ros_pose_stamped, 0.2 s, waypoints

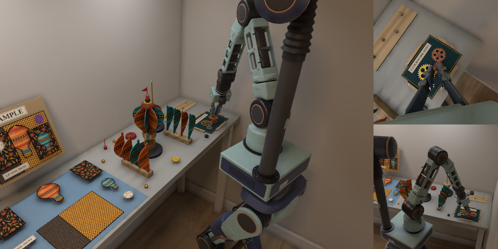R 466 -194 72, 35 -18 -92, -44 -90 1, 14. Base. Camera -421 797 794, 64 -57 -52, -65 -76 3
pose: {position: {x: 0.4665, y: -0.1939, z: 0.0721}, orientation: {x: 0.954, y: -0.222, z: 0.193, w: 0.050}}
gripper: {position: 0.0137}
base: {forward: 0.0000, left: 0.0000, turn_left: 0.000}

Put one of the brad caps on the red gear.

pose: {position: {x: 0.4746, y: -0.2059, z: 0.0591}, orientation: {x: 0.954, y: -0.212, z: 0.209, w: 0.043}}
gripper: {position: 0.0004}
base: {forward: 0.0001, left: -0.0002, turn_left: 0.000}
